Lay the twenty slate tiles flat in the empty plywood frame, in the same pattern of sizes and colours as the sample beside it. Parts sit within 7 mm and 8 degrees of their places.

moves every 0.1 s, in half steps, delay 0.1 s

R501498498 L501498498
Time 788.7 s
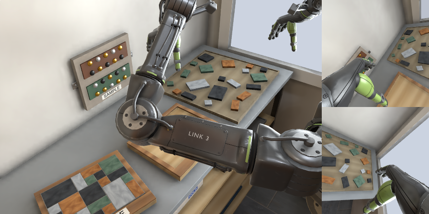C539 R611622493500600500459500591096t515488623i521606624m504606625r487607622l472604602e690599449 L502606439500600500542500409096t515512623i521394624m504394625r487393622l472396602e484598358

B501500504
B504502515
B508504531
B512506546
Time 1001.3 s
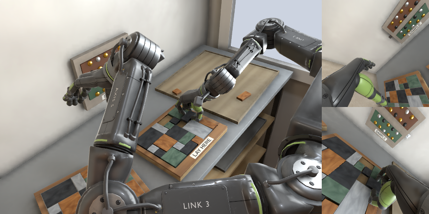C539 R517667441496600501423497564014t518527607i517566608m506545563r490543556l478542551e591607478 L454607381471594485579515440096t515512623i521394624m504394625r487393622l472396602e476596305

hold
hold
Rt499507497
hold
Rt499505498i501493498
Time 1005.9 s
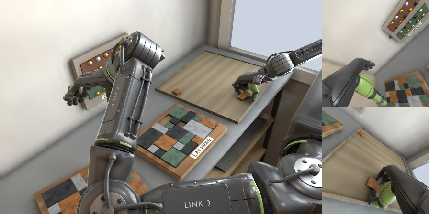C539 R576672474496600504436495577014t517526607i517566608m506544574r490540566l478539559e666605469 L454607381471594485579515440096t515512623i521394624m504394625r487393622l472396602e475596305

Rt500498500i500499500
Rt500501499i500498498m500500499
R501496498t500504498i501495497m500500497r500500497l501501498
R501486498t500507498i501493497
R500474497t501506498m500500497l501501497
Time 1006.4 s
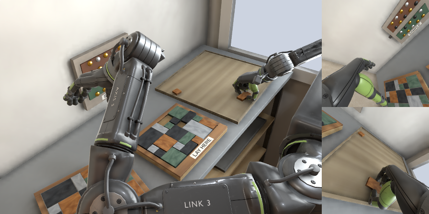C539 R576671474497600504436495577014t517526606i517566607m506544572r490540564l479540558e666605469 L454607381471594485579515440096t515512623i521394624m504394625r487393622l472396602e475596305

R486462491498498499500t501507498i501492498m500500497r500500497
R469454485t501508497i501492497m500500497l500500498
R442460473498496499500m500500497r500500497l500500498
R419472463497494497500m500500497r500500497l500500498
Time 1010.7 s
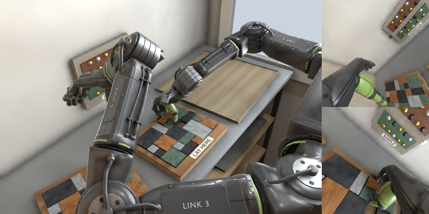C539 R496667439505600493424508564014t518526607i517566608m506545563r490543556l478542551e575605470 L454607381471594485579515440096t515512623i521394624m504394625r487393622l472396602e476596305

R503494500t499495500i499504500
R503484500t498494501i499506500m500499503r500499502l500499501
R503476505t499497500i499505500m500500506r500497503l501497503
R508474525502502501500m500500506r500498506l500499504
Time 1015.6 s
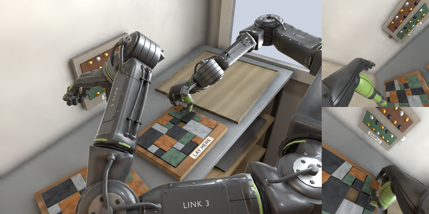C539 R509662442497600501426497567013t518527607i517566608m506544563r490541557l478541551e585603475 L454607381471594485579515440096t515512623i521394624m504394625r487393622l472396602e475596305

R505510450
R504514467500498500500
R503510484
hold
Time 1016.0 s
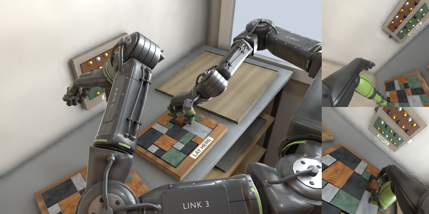C539 R509665432497600501424497565014t518527607i517566608m506545563r490543556l478541551e580605473 L454607381471594485579515440096t515512623i521394624m504394625r487393622l472396602e475596305

hold
R503498500
R503498500
R503500500
R503504503499498502500
R504506501
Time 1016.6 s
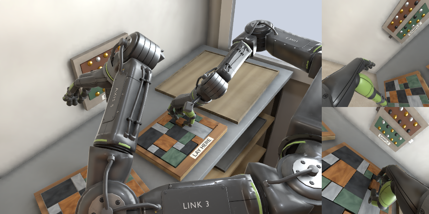C539 R509665433497600501424497565014t518527607i517566608m506545563r490543556l478541551e580606473 L454607381471594485579515440096t515512623i521394624m504394625r487393622l472396602e475596305

R504510501
R503508500
hold
hold
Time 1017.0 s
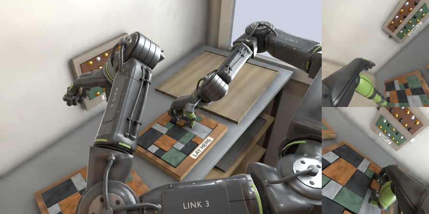C539 R510667433496600500424497565014t518527607i517566608m506545563r490543556l478541551e581607473 L454607381471594485579515440096t515512623i521394624m504394625r487393622l472396602e475596305

Rt499505497i501494497
R503496500t500502499i501498499
Rt500499500i500501500
R503494500t500496501i500503500
R503484500t499494500i499505500
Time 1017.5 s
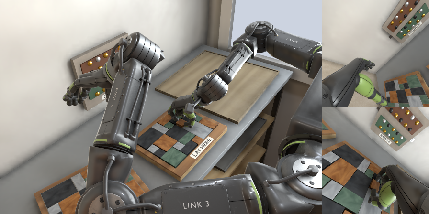C539 R510667433496600500424497565016t518525607i517567608m506545563r490543556l478541551e581607473 L454607381471594485579515440096t515512623i521394624m504394625r487393622l472396602e475596305

R503472500t498488501i498513499m500499505r500498504l500500503
R504456501t498492500i499510499m500498507r500499504l500499503e502472504
R507440501m500499508r500498507l501498506e503460503 Le500500500
R521422499500502497500m500500506l500499504e510452503
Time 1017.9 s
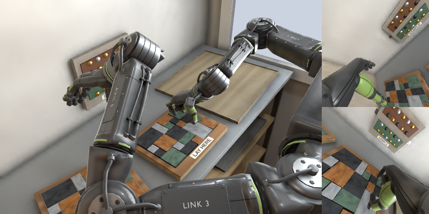C539 R510658433496600500424497565030t516515607i516578607m506543569r490541560l478540554e581601474 L454607381471594485579515440096t515512623i521394624m504394625r487393622l472396602e475596305

R541418500m500500505r500500504l500500503e524454509
R570432500500502497500r500500502l500500502e540462517
R592456500500502497500r500500502
R595482500
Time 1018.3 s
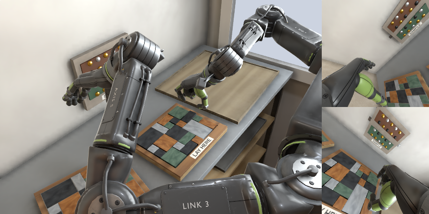C539 R524644432498600500425498566031t516515607i516579607m506543574r490541565l478540558e589593477 L454607381471594485579515440096t515512623i521394624m504394625r487393622l472396602e475596305

R584494501500500497500l500500501
R565500499r500500501
R547500499500502497500
R526500500l501500501
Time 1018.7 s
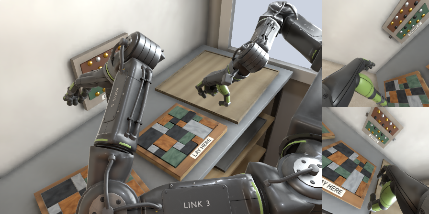C539 R538644432499600500425499566031t516515607i516579607m506543574r490541566l478540559e598593480 L454607381471594485579515440096t515512623i521394624m504394625r487393622l472396602e475596305

R508498499
hold
hold
R503488500t500503499i500495500
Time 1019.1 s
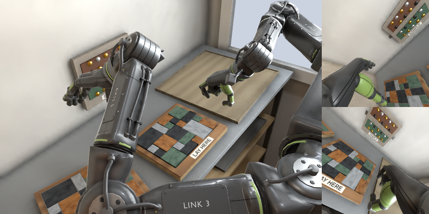C539 R539644432500600500425500566031t516515607i516579607m506543574r490541566l479540559e598593480 L454607381471594485579515440096t515512623i521394624m504394625r487393622l472396602e475596305

R503478500500496500500t501504499
R495482503502488501500t501504499i500495500
R485492509503478503500i500499500
R479498514502470504500t500504499i500497499m500500499r500500498l500500499e535502508
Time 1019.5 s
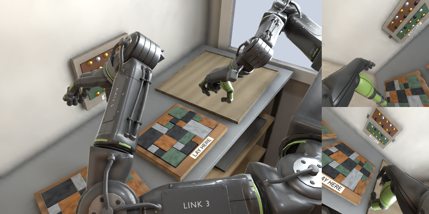C539 R537641433499600501420498560024t516519606i516573607m506543574r490541566l479540559e601592481 L454607381471594485579515440096t515512623i521394624m504394625r487393622l472396602e475596305

R476498514502464504500t499500500i500499500m500500501r500499500l500499500e539506509
R476496514502464504500t500503500i501496499m500500499r500500499l500500499
R477498512501464506500t500499500i500499500m500500501r500500501l500500501
R477498512501464506500t501503499i501496499m500500498r500500499l500500499
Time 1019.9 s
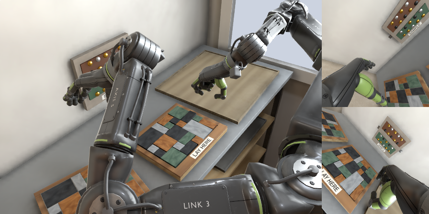C539 R532641436496600502407495536020t516521606i517571607m506543574r490540565l479539559e609594482 L454607381471594485579515440096t515512623i521394624m504394625r487393622l472396602e475596305

R477500512501464506500t501500500i500502501m500500501r500500501l500500501
R477502512501464506500
R476504514501464506500t500499501i499503501
R479508514501464506500
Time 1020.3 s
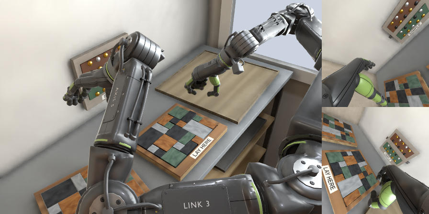C539 R526641439492600501401492510021t517522606i517572608m506543574r490540566l478539560e614598483 L454607381471594485579515440096t515512623i521394624m504394625r487393622l472396602e475596305

R480514512499464507500
R484518510498464506500e514510501
R487522510499464504500
R489524507501464506500
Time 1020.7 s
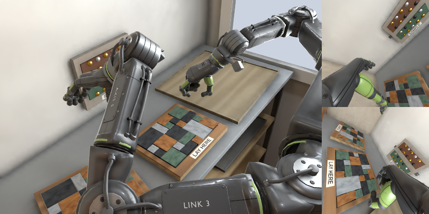C539 R522645441488599498402488483021t517522606i517572608m506543574r490540566l478539560e617600484 L454607381471594485579515440096t515512623i521394624m504394625r487393622l472396602e475596305

R491526505498464506500
R493526505498464506500
R495526506499464504500
R496526505499464504500
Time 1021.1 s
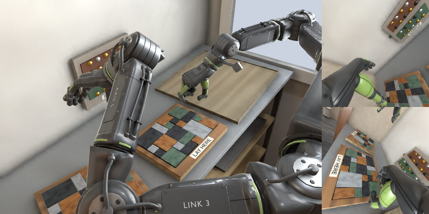C539 R520651443486599493411485458021t517522606i517572608m506543574r490540566l478539560e617604484 L454607381471594485579515440096t515512623i521394624m504394625r487393622l472396602e475596305

R496528502498464506500
R497528500498464506500
R499528502497464503500
R500526500497464503500
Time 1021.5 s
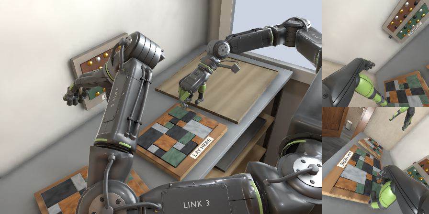C539 R519658443486598487425481436021t517522606i517572608m506543574r490540566l478539560e614611483 L454607381471594485579515440096t515512623i521394624m504394625r487393622l472396602e475596305

R500526500496468505500e478524495
R502526501497480503500
R501526498
R501516498
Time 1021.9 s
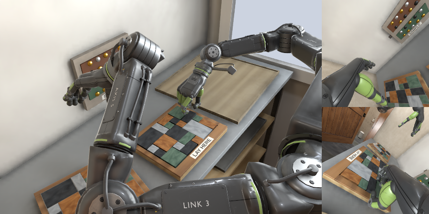C539 R519664443486598483436478426021t517522606i517572608m506543574r490540566l478539560e611615482 L454607381471594485579515440096t515512623i521394624m504394625r487393622l472396602e475596305

R503504500
R503498500502500501500
hold
hold
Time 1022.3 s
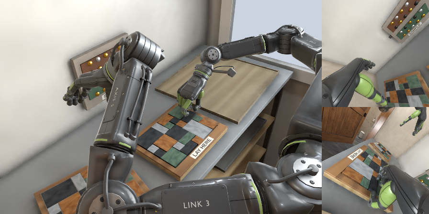C539 R519665443486598484437479426021t517522606i517572608m506543574r490540566l478539560e611616482 L454607381471594485579515440096t515512623i521394624m504394625r487393622l472396602e475596305

R500504500
R500510497
R499508494
R498502493
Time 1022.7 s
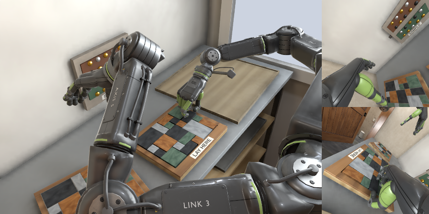C539 R518666443486598484436479426021t517522606i517572608m506543575r490540566l478539560e611617482 L454607381471594485579515440096t515512623i521394624m504394625r487393622l472396602e475596305

R496498492
R496498492
R498498496
hold
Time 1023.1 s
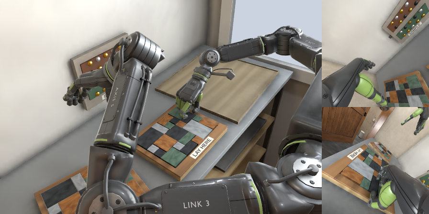C539 R517666442486598484436479426021t517521606i517572608m506543575r490540566l478539560e610617482 L454607381471594485579515440096t515512623i521394624m504394625r487393622l472396602e475596305

R504494501
R506490502
R505484504
R503480503
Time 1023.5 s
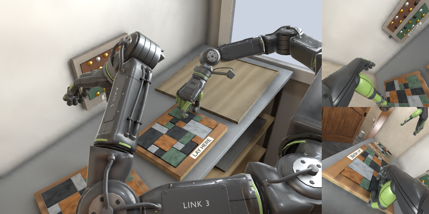C539 R518665442486598484437479426021t517521606i517572608m506543574r490540566l478539560e611616482 L454607381471594485579515440096t515512623i521394624m504394625r487393622l472396602e475596305

hold
R503494500
hold
hold
R501488498t499496500i499506500
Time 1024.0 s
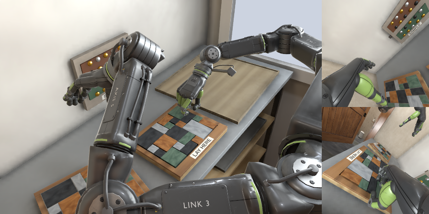C539 R518663443486598484436479426021t517521606i517572608m506543574r490540566l478539560e611616482 L454607381471594485579515440096t515512623i521394624m504394625r487393622l472396602e475596305

R501478498t499494501
R501474498501510498500
R503476500503522497500
R504474498503530497500t500499500
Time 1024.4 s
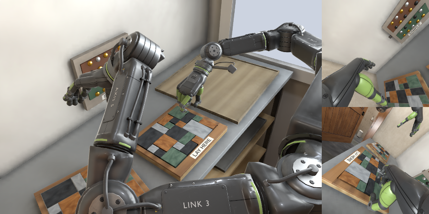C539 R518659443486598486431480431030t516516607i516578608m506543575r490540566l478539560e612613483 L454607381471594485579515440096t515512623i521394624m504394625r487393622l472396602e475596305

R505472497504534498500e515462504
R505472497504536495500
R505472497504536495500
R507474495503534497500
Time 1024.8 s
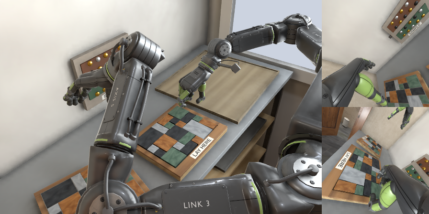C539 R519653442486599492415484450030t516515607i516578608m506543574r490540566l478539560e616605484 L454607381471594485579515440096t515512623i521394624m504394625r487393622l472396602e475596305

R508474493503534497500
R511474493501536496500
R512474492501536496500
R515478491501536496500
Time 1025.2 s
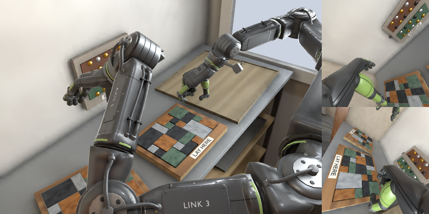C539 R521648441487599497404487474030t516515607i516578608m506543575r490540566l478539560e617600484 L454607381471594485579515440096t515512623i521394624m504394625r487393622l472396602e475596305

R515480491501536496500
R516480490499536494500e493478499
R520484488499534494500e487480497
R521488486501534496500
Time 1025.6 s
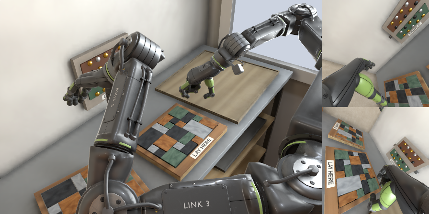C539 R524645440490600500400490500030t516515607i516578608m506543575r490540566l478539560e616597483 L454607381471594485579515440096t515512623i521394624m504394625r487393622l472396602e475596305

R523492488501536496500
R523494488499536494500
R523496488499534494500
R523498488498534496500
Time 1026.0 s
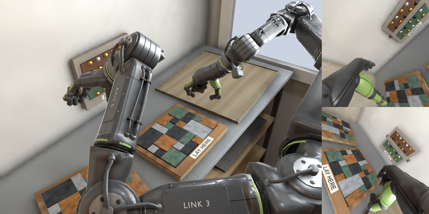C539 R529644437494600502404494526030t516515607i516578608m506543575r490540566l478539560e611595483 L454607381471594485579515440096t515512623i521394624m504394625r487393622l472396602e475596305

R524498489498536496500
R526498487498536496500
R524498486499534494500
R523498488499534494500e459480487
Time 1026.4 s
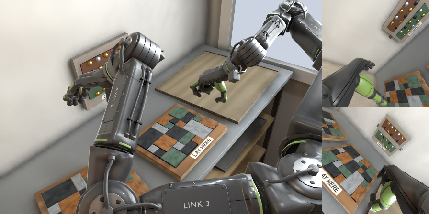C539 R534644435497600502414497550030t516515607i516578608m506543575r490540566l478539560e604593482 L454607381471594485579515440096t515512623i521394624m504394625r487393622l472396602e475596305

R522498489498532496500
R522498489497524497500
R522498489498516499500
R515498494
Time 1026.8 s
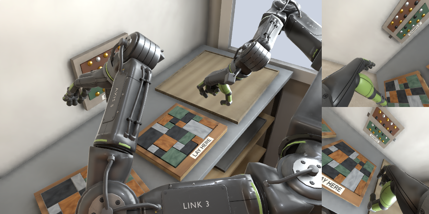C539 R538644432499600500424499566030t516515607i516578608m506543575r490540566l478539560e599591480 L454607381471594485579515440096t515512623i521394624m504394625r487393622l472396602e475596305

hold
hold
hold
hold
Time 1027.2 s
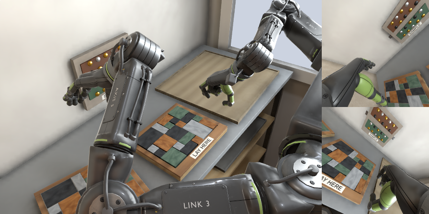C539 R539644432499600500425499566030t516515607i516578608m506543575r490540566l478539560e599591480 L454607381471594485579515440096t515512623i521394624m504394625r487393622l472396602e475596305

hold
hold
hold
hold
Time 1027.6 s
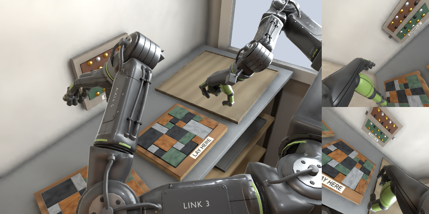C539 R539644432499600500425499566030t516515607i516578608m506543575r490540566l478539560e599591480 L454607381471594485579515440096t515512623i521394624m504394625r487393622l472396602e475596305

done
